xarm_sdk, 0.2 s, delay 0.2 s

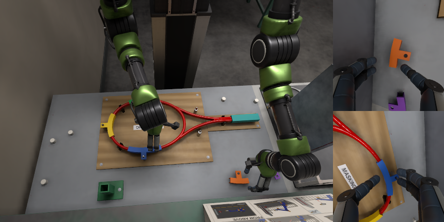R 395 -134 117, 30 -4 -95, 94 -17 30, 34, tips 0 -26 145, 12 25 146, -12 25 147. L 550 227 57, 30 -20 -93, -95 2 -31, 50, tips 0 34 146, 12 -33 147, -12 -33 147. Base. Camera 630 -123 825, -46 5 -89, 7 100 2
right.set_servo_cartesian([395.4, -133.7, 117.2, 162.6, -0.9, 80.1])
right.set_gripper_position(229)
right.move_thumb(0.0, -26.2, 145.1)
right.move_index(11.5, 24.7, 146.3)
right.move_middle(-11.5, 25.0, 146.8)
left.set_servo_cartesian([550.5, 227.1, 56.6, -161.4, -10.5, -94.8])
left.set_gripper_position(336)
left.move_thumb(0.0, 34.2, 145.9)
left.move_index(11.5, -32.6, 146.7)
left.move_middle(-11.5, -32.8, 146.6)
base.move(0.0, 0.0, 0.0)

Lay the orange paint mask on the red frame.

right.set_servo_cartesian([395.4, -133.9, 117.1, 162.6, -0.8, 80.1])
right.move_thumb(0.0, -26.3, 145.1)
right.move_index(11.5, 25.1, 146.2)
right.move_middle(-11.5, 25.4, 146.7)
left.set_servo_cartesian([550.6, 224.3, 20.5, -162.1, -10.7, -94.7])
left.set_gripper_position(216)
left.move_thumb(0.0, 23.7, 145.9)
left.move_index(11.5, -24.0, 146.8)
left.move_middle(-11.5, -24.3, 146.6)
base.move(0.0, 0.1, 0.0)
